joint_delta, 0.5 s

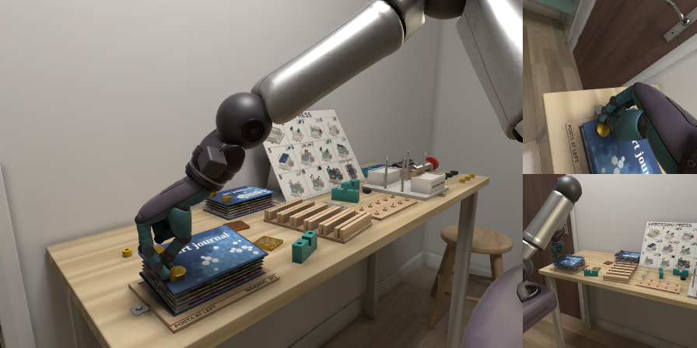R joints 30 42 66 111 -65 22 28, 500 228 70, 1 1 -100, 71 70 2, 0, tips 18 58 115, 27 48 123, 6 49 122, -10 43 56, -22 41 51. Torso joints 582. Base. Camera 83 433 298, 71 -67 -21, -69 -72 -3

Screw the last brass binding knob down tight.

R495510495490501507492500t498492503i496497501m499498500r499502497l500502497 B500500500
